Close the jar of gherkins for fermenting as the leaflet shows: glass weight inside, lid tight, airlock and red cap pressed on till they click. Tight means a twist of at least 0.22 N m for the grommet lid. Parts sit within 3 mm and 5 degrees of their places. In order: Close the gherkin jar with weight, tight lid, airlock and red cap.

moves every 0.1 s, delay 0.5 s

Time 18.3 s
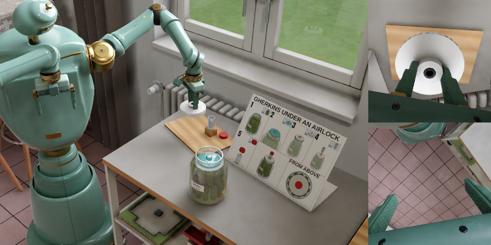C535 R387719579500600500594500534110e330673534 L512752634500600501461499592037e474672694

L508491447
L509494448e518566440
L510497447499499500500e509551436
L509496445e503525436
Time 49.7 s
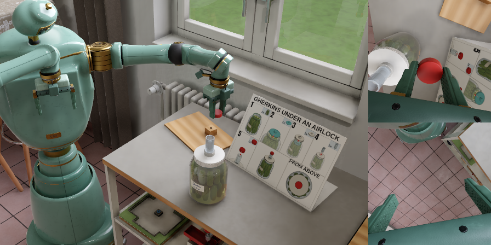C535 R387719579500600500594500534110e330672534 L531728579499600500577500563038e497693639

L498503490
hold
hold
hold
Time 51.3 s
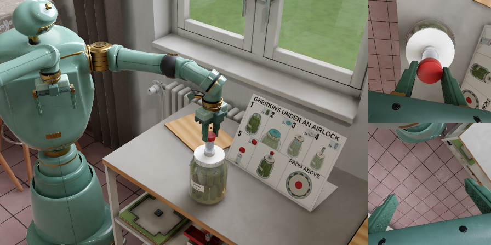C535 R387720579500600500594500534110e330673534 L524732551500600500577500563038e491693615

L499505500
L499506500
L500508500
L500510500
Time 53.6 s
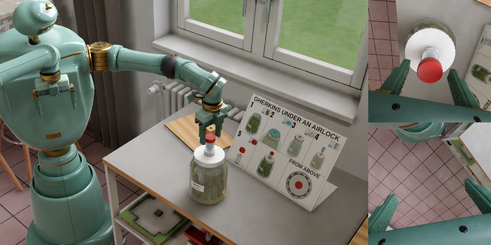C535 R387719579500600500594500534110e330673534 L524734551500600500577500563062e491694615

L489480509
L481480517
L473482524
L469485527
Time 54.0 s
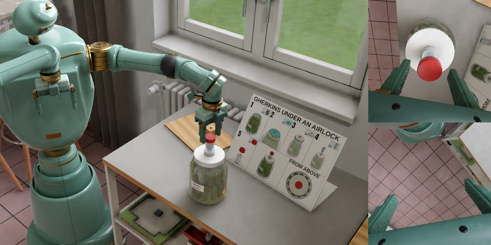C535 R387720579500600500594500534110e330673534 L524732551500600500577500563062e491693615

L469488526
L476492521
L484495515
L491498508
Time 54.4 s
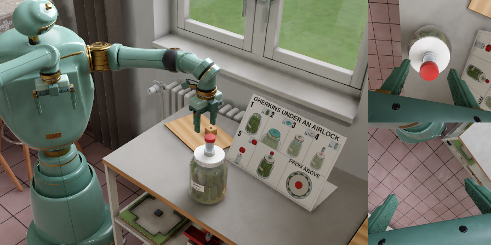C535 R387720579500600500594500534110e330673534 L518723557501600500577500563062e493690620

hold
hold
hold
hold
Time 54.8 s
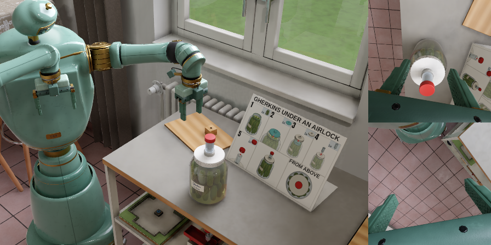C535 R387719579500600500594500534110e330673534 L506718568501600500577500564062e496688636

hold
hold
hold
hold
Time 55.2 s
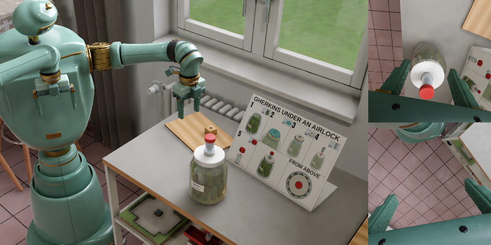C535 R387720579500600500594500534110e330673534 L506718568500600500577500563062e496688636

hold
hold
hold
hold
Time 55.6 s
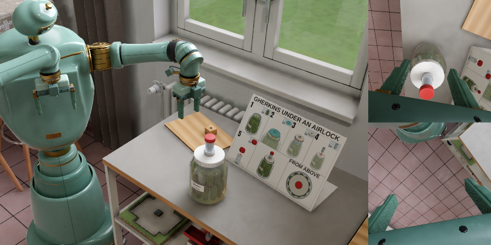C535 R387719579500600500594500534110e330673534 L506718568500600500577500563062e496688636

hold
hold
hold
hold
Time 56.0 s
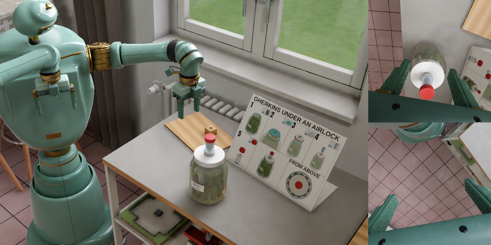C535 R387719579500600500594500534110e330673534 L506718568500600500577500563062e496688636

done
